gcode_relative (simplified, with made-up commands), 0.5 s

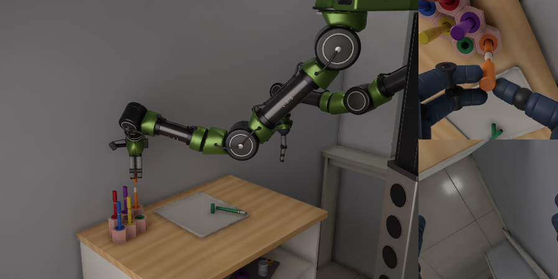R 640 131 150, 28 15 -95, 95 10 30, 126, tips 0 -75 146, 12 73 147, -12 73 147. L 427 733 175, 0 1 -100, 98 -17 0, 5, tips 0 12 130, 12 -13 131, -12 -7 130. Base. Camera -1053 940 781, 91 -28 -31, -30 -96 1

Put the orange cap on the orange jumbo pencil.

T2 G91 G1 X0.2 Y-0.2 Z-19.6 A0.0 B0.0 C0.0 S1.5
